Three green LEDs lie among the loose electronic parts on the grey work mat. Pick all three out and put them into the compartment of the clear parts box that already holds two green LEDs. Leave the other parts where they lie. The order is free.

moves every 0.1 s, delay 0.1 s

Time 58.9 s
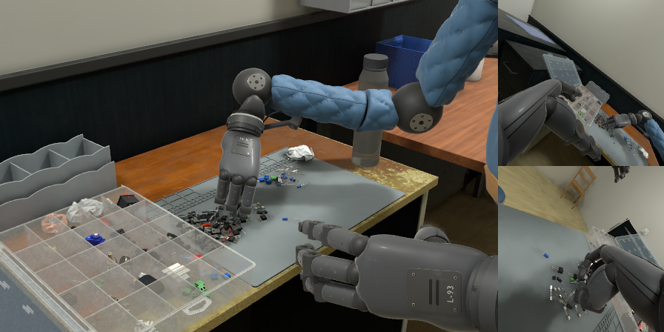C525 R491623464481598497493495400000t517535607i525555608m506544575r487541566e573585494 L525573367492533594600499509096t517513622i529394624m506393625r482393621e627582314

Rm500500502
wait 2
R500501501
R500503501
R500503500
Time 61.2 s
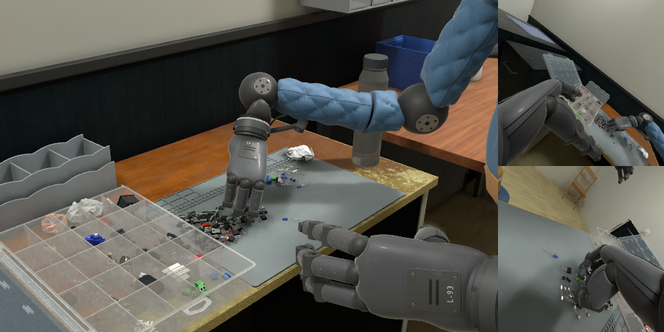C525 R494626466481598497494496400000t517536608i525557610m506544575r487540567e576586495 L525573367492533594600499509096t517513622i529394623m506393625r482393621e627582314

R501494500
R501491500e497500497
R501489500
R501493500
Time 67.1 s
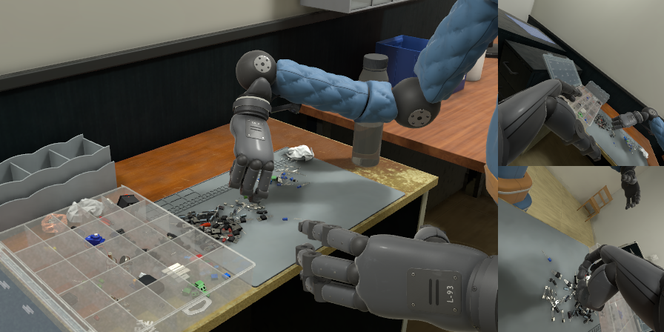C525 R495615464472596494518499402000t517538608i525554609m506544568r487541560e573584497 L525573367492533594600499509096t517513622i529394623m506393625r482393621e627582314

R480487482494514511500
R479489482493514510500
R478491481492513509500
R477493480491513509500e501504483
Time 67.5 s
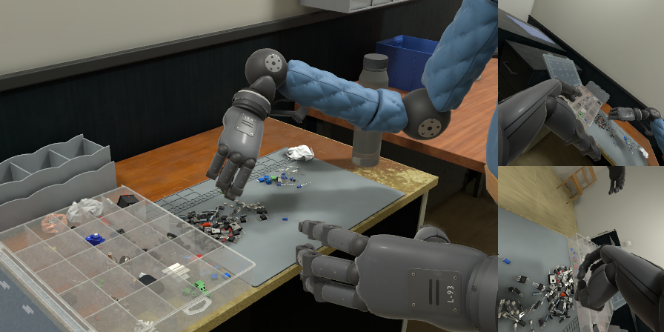C525 R484608455455589494495491401000t517538608i525554609m506544568r487541560e576587490 L525573367492533594600499509096t517513622i529394623m506393625r482393621e627582314

R476494479490514508500i500497498e500501492
R475495479489514505500t501504498e495499496
R474496478488514502500t501505498i500496498m500500499e488497495
R474498477489513497500m500500498r500501499e481495494
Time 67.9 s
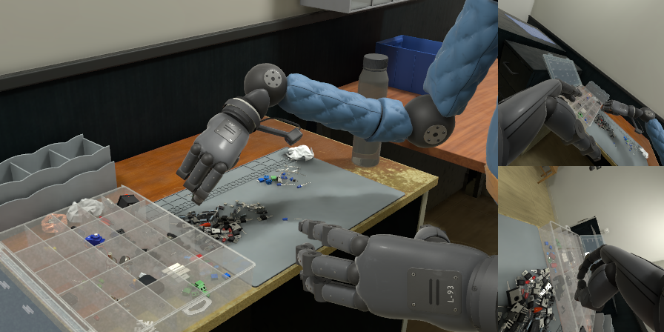C525 R474606447445583492479477405000t517538608i525554609m506544568r487541560e575588485 L525573367492533594600499509096t517513622i529394624m506393625r482393621e627582314

R474499478491513492500r500501498e475492492
R475500480493513489500m500500498e472490488
R476500481495512488500e471488485
R478500482496512487500e469486487
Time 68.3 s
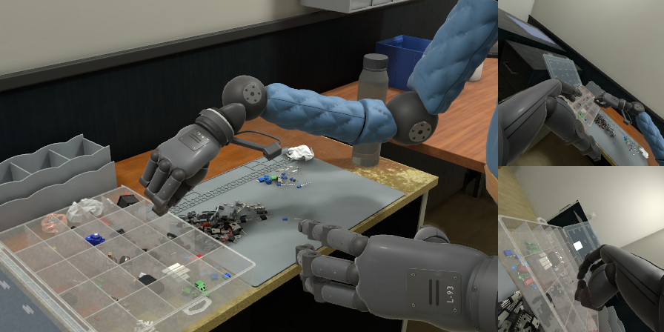C525 R461606436452587491455467417000t517538608i525554609m506544566r487542559e565585481 L525573367492533594600499509096t517513622i529394624m506393625r482393621e627582314

R478501483497512487500e467483490
R479503484498511486500e466479491
R480504484499511486500e466476488
R480505484500512486500e466473486
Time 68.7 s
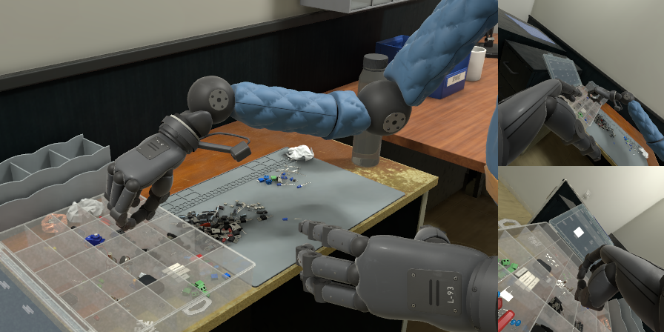C525 R452608428470595494435475428000t517538608i525554609m506544566r487542559e551578476 L525573367492533594600499509096t517513622i529394623m506393625r482393621e627582314

R480506484500512486500e466469482
R481507486501512487500e469466474
R483509487501512488500
R488511489501509491500
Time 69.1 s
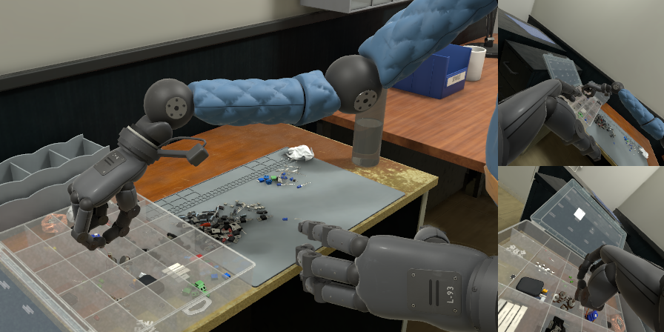C525 R443612421490600498419491442000t517538608i525554609m506544566r487542558e537565468 L525573367492533594600499509096t517513622i529394623m506393625r482393621e627582314

R492511492501505495500t501504498
R497507497501502498500t500501499i500499499
R501502500t500499500i500501500
hold
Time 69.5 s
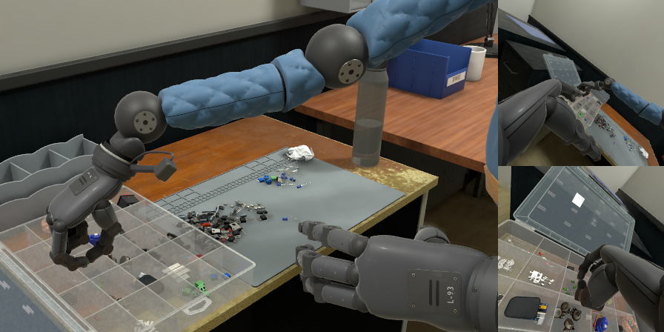C525 R439616417500600500414500449000t517538608i525554609m506544566r487542558e529551457 L525573367492533594600499509096t517513622i529394623m506393625r482393621e627582314

Rt500498500i500503500
Rt500495500i500505500m500500503r500499503
Rm500500506r500499505
Rm500499507r500499505
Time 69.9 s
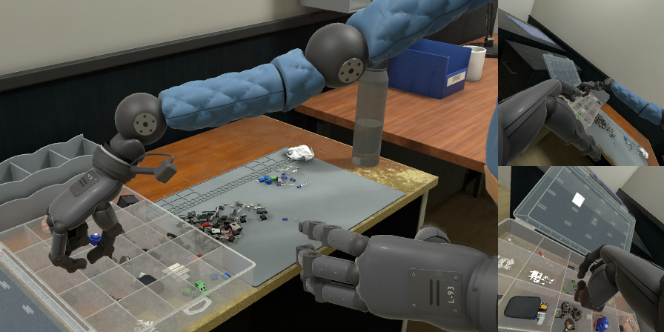C525 R439617417500600500414500449000t517536608i525556609m506544566r487542559e529552457 L525573367492533594600499509096t517513622i529394624m506393625r482393621e627582314

Ri500502500m500500505r500499504
hold
hold
Ri500502501r500500501
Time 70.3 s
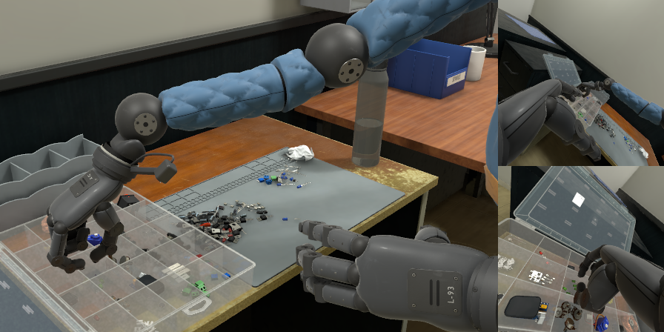C525 R439617417500600500414500449001t517533608i525558608m506543573r487540564e529552457 L525573367492533594600499509096t517513622i529394623m506393625r482393621e627582314

hold
hold
Ri500503501
R502493501500501501500
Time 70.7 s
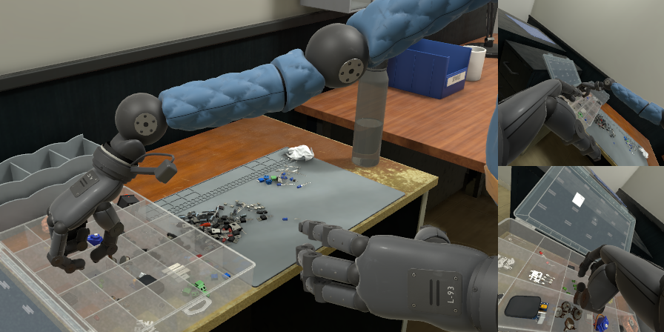C525 R439617417500600500414500449002t517533608i525558608m506544573r487540565e529552457 L525573367492533594600499509096t517513622i529394623m506393625r482393621e627582314

R502484501499501503500
R504477503498500506500t500496500i500505500m500500501
R505470506496500510500t500490500i501509500r500500501
R506467509495500513500t500486501i501513500
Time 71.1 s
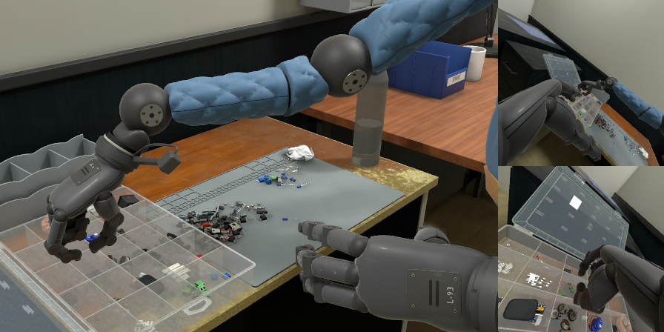C525 R439611418495600499414495450004t517532608i525562609m506544573r487540565e533558461 L525573367492533594600499509096t517513622i529394624m506393625r482393621e627582314

R507467513495500515500m500500501e517522528
R507469514496500514500t500493501e515517527
R506474511496500511500t500497499e511512519
R504481507497500507500
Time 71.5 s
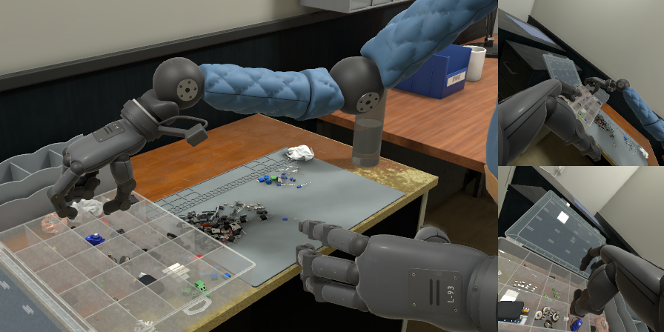C525 R441597422474596492417474451024t517519609i526574609m506544575r487540566e541569473 L525573367492533594600499509096t517513622i529394624m506393625r482393621e627582314

R502490503499500504500
hold
hold
hold
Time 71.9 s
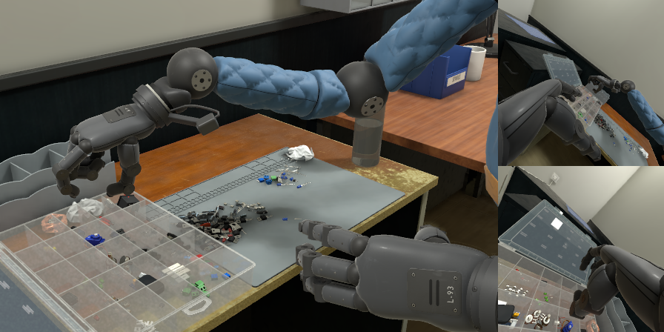C525 R441593424467594490419467452025t517518608i527575609m506544575r487540566e543571477 L525573367492533594600499509096t517513622i529394624m506393625r482393621e627582314

hold
hold
hold
hold
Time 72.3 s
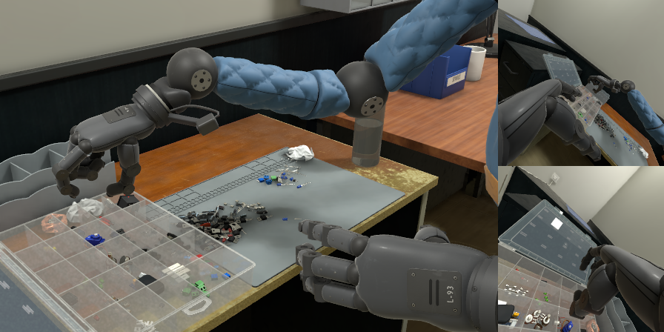C525 R441593424467594490419467452025t517518608i527575609m506544575r487540566e543571477 L525573367492533594600499509096t517513622i529394624m506393625r482393621e627582314

hold
hold
hold
hold
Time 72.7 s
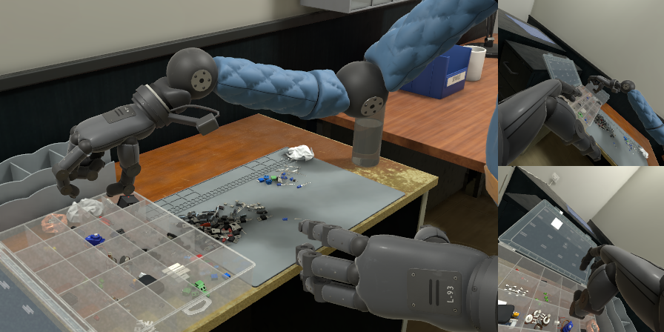C525 R441593424467594490419467452025t517518608i527575609m506544575r487540566e543571477 L525573367492533594600499509096t517513622i529394623m506393625r482393621e627582314

done
